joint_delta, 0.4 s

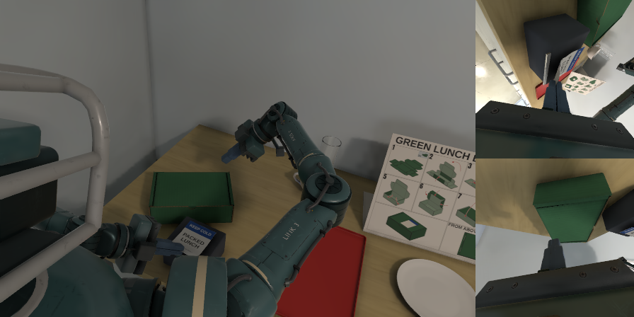R joints 97 45 -96 58 -47 79 -90, 594 -252 159, 7 65 -76, -98 -10 -17, 0. L joints 81 15 -96 131 -153 56 -1, 305 -149 110, 33 -78 -54, 56 -30 77, 0. Torso joints 375. Base. Camera -162 -225 719, 80 -6 -59, -1 -100 9

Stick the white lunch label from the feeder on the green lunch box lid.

R500499500499500500500501 L599493583451655519483500 B500500500
